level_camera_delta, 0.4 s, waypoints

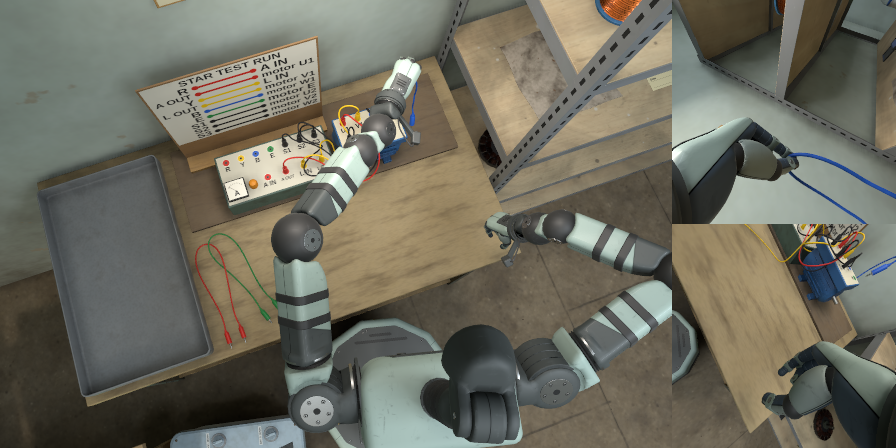R 398 1295 275, 19 94 -27, -57 33 75, 17, tips 12 19 104, 12 60 105, 5 36 63, -8 34 56. L 159 1049 610, 14 70 70, -42 68 -60, 0, tips 12 -35 104, 14 -42 105, 6 -38 53, -8 -37 47. Base. Camera 2268, 0 97 24, 100 0 0

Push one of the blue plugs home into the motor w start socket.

R500500500500500500501t500500500i500500500m500500500r500500500 L474405535506500482500t503485494i503514494m500500500r500500500 B500500500
